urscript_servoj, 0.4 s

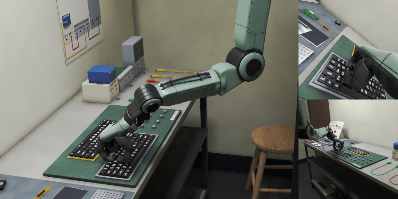R joints -46 1 87 -28 -63 51, 472 300 22, 0 0 -100, 100 3 0, 3, tips 22 40 129, 25 70 131, 8 54 76, -13 52 67. Torso joints 842. Camera -204 1417 782, 40 -83 -39, -91 -41 -7
servoj([-0.7958, 0.0219, 1.5170, -0.4845, -1.0929, 0.8947])
rq_move(249)
set_thumb([0.022, 0.040, 0.129])
set_index([0.025, 0.070, 0.131])
set_middle([0.008, 0.054, 0.076])
set_ring([-0.013, 0.052, 0.067])
set_torso([0.842])

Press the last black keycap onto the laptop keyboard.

servoj([-0.7977, 0.0167, 1.5403, -0.4811, -1.1096, 0.8878])
rq_move(246)
set_thumb([0.022, 0.039, 0.129])
set_index([0.024, 0.072, 0.131])
